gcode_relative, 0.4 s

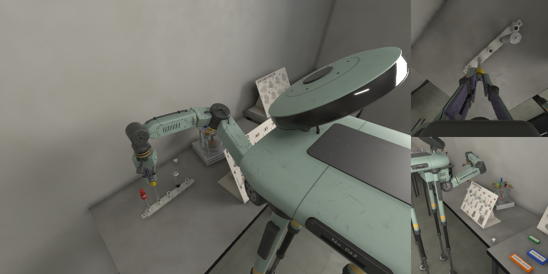R 619 266 206, 0 0 -100, -66 -75 0, 13. Base. Camera 19 437 862, 61 -50 -61, -66 -75 -4

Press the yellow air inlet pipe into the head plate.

G91 G1 X16.6 Y-51.7 Z68.5 A-0.3 B-0.2 C4.0 S0.4
